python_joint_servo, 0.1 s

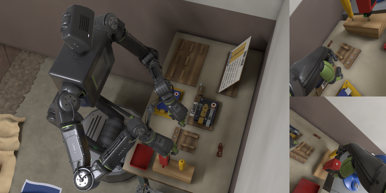R joints 59 54 -47 123 52 -94 55, 470 -224 251, -1 2 -100, 100 -2 -1, 59, tips 15 10 124, 23 84 125, 6 84 125, -10 40 66, -22 39 60. L joints 33 10 -48 106 16 -86 28, 461 -15 88, -1 1 -100, -90 43 2, 11, tips 17 -29 107, 18 -66 108, 6 -43 74, -10 -40 66, -21 -39 60. Torso joints 443. Base. Camera 669 -725 1755, -22 42 -88, 94 33 -7
right.servo_j([1.036, 0.934, -0.820, 2.151, 0.912, -1.636, 0.961])
right.gripper.move(0.059)
right.move_thumb(0.015, 0.010, 0.124)
right.move_index(0.023, 0.084, 0.125)
right.move_middle(0.006, 0.084, 0.125)
right.move_ring(-0.010, 0.040, 0.066)
right.move_little(-0.022, 0.039, 0.060)
left.servo_j([0.573, 0.182, -0.836, 1.844, 0.274, -1.508, 0.495])
left.gripper.move(0.011)
left.move_thumb(0.017, -0.029, 0.107)
left.move_index(0.018, -0.066, 0.108)
left.move_middle(0.006, -0.043, 0.074)
left.move_ring(-0.010, -0.040, 0.066)
left.move_little(-0.021, -0.039, 0.060)
torso.move(0.443)
base.move(0.000, 0.000, 0.000)

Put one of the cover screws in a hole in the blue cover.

right.servo_j([1.020, 0.976, -0.810, 2.128, 0.914, -1.604, 0.918])
right.move_middle(0.006, 0.083, 0.125)
right.move_ring(-0.010, 0.041, 0.066)
right.move_little(-0.021, 0.039, 0.060)
left.servo_j([0.570, 0.098, -0.899, 1.709, 0.221, -1.407, 0.489])
left.move_middle(0.006, -0.044, 0.074)
